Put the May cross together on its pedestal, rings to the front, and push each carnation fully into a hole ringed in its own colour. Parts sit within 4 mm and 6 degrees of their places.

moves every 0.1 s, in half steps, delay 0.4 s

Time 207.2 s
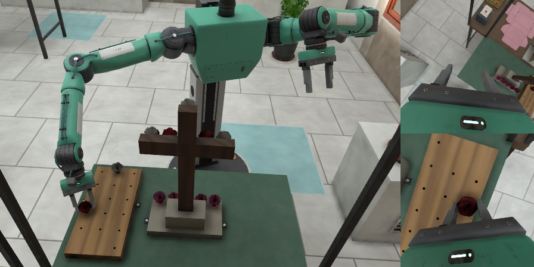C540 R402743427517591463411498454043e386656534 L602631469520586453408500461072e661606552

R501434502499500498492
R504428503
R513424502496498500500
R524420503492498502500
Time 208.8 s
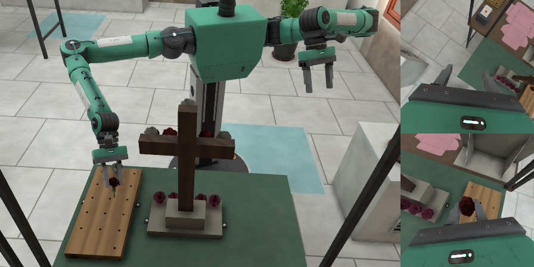C540 R435709427515570430412478459033e381647543 L602631469520586453408500461072e661606552

R581484519460500501500
R577482524460500501500e525546462
R570482528460500501500e527546462
R566482530461500503500
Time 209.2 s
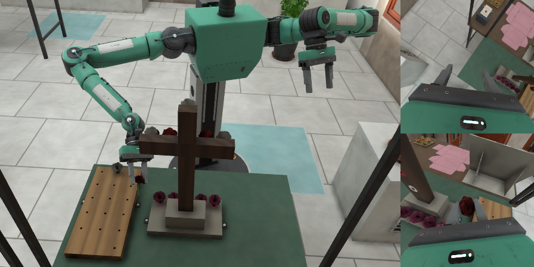C540 R456707429516548414412467466033e383652538 L602631469520586453408500461072e661606552

R561484533462500502500
R556484536460500501500
R550484537460500501500
R548486538462500502500
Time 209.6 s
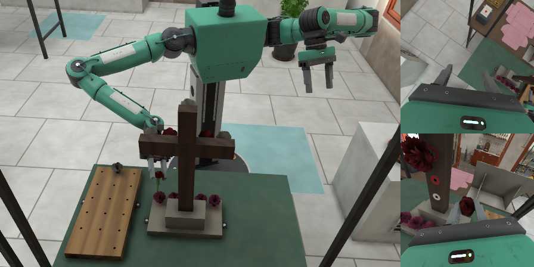C540 R472704433515522404413457476033e388661531 L602631469520586453408500461072e661606552

R546486534464500501500
R544486531465500503500e535546476
R541486521467500502500
R536488508471500502500
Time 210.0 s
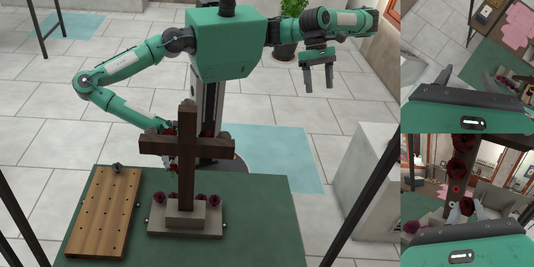C540 R484701440516495401413451489033e394673526 L602631469520586453408500461072e661606552

R525492487482500501500
R511494471491500500500
R503496476
hold
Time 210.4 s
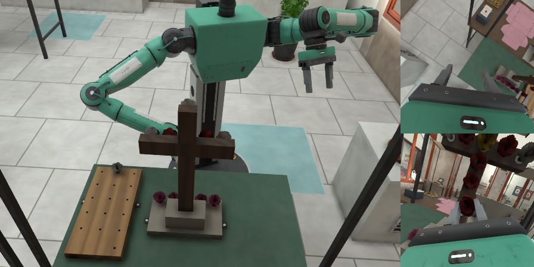C540 R493699446516471406414449501033e400683522 L602631469520586453408500461072e661606552

hold
hold
hold
hold
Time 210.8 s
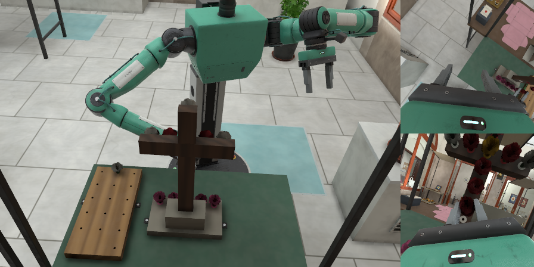C540 R496698442516463409414449506033e405686519 L602631469520586453408500461072e661606552

R499498503
hold
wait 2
R501498497498498501500
R500498491
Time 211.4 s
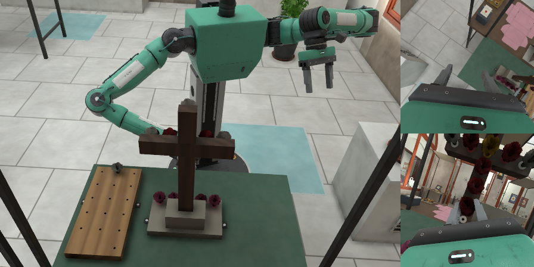C540 R496698441516463409414449505033e404686519 L602631469520586453408500461072e661606552

R500496487
R501496486
R500498484
R499498482
R500498479
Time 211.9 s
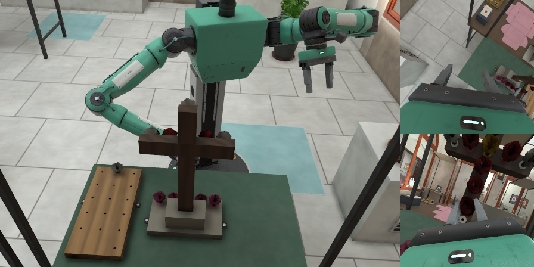C540 R496698440517462409414449505033e404686519 L602631469520586453408500461072e661606552

R499498478
R498498480
R500498487
hold
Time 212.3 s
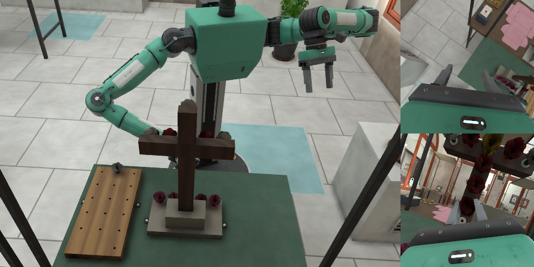C540 R496698437518462409414449505033e405686518 L602631469520586453408500461072e661606552

hold
R499498485
R498496476
R500496470
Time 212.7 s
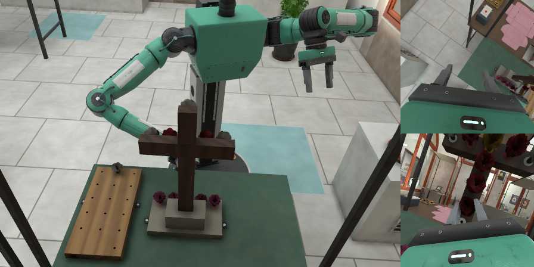C540 R496698435517462409414449505033e406686518 L602631469520586453408500461072e661607552

R498498471
R499498478
R498498480
R499498489
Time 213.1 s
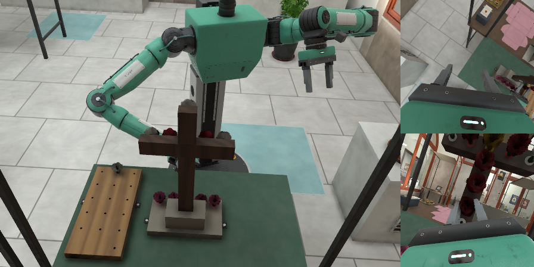C540 R496698434517462409414449505033e406687517 L602631469520586453408500461072e661607552

R498498496
R499498498
R499498498
hold
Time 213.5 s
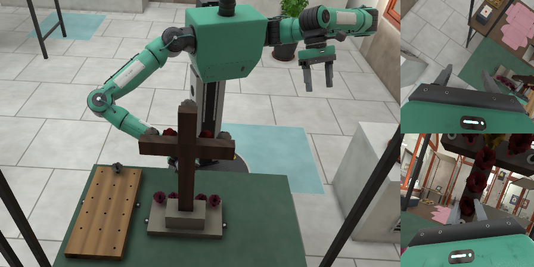C540 R496698432518462409414449505033e407687517 L602631470520586453408500461072e661607552

hold
R499498498500500500510
Re503494494
hold
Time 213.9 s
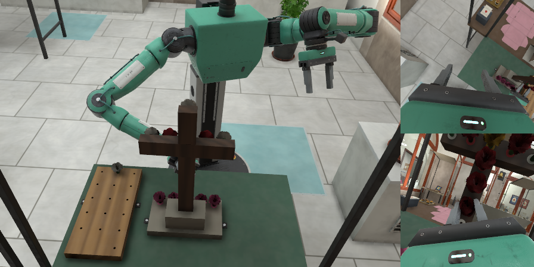C540 R496698433517462409414449505033e406687517 L602631469520586453408500461072e661607552

hold
R502498508
R503498530
R501498556503500501500
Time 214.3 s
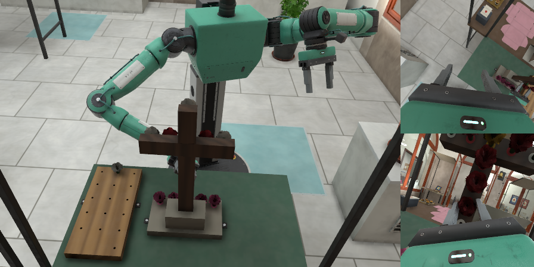C540 R496698432517462409414449505043e406686517 L602631469520586453408500461072e661606552

R488504575510498501500
R473510581518496504510
R457518567526494506500
R448522542534492509500
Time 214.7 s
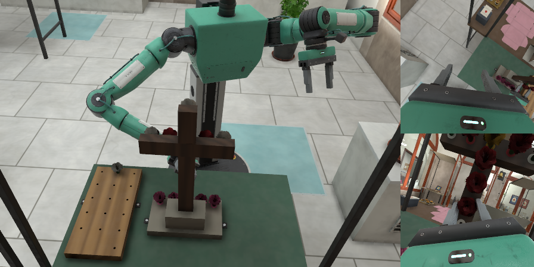C540 R496698434517462409414449505043e406686517 L602631469520586453408500461072e661606552

R444526526536490508500
R442526523536490508500
R442526523537490509500
R441524525537490509500
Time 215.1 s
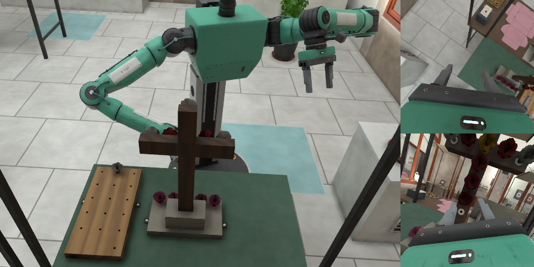C540 R491700449520474406416447496053e397680525 L602631469520586453408500461072e661606552

R441524525536490508500
R443524524536490508500
R443526524537490509500
R441526525537490509500
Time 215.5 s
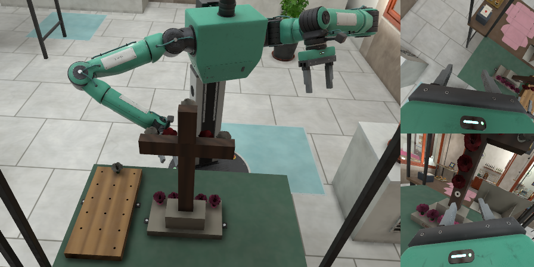C540 R478706453528501404420445476053e386663535 L602631469520586453408500461072e661606552

R439524526537490509500
R440524528537492509500e493444545
R441524530538492507500e498448538
R441524530538490507500e506438519
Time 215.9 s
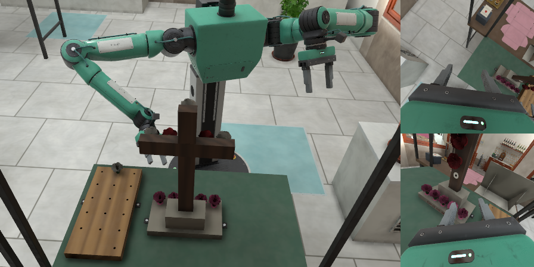C540 R466712458533528410425450457053e380645546 L602631469520586453408500461072e661606552

R438524529537490509500
R439524531537490509500
R441522530536490508500
R443520529535490506500
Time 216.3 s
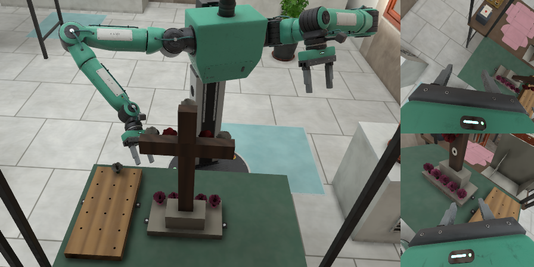C540 R453718463536553423431459440053e378632556 L602631469520586453408500461072e661607552

R443522529534490509500
R446526530534492509500
R447532529532492508500
R449536528529492507500
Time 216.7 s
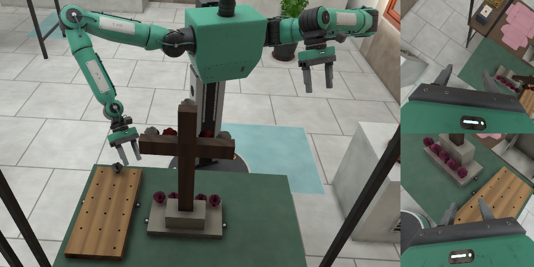C540 R440723469537573443438474426053e383615553 L602631469520586453408500461072e661607552

R461542524523494505500
R476544515515496503500
R490532510
R496512505501500502500
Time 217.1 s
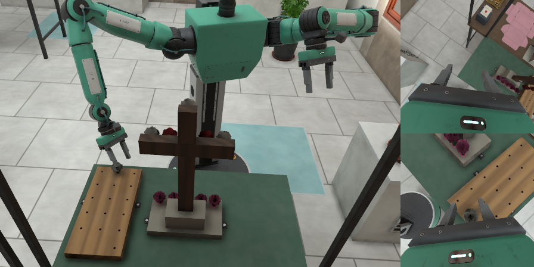C540 R428728474536586464444489418053e394602540 L602631469520586453408500461072e661607552

hold
hold
hold
hold
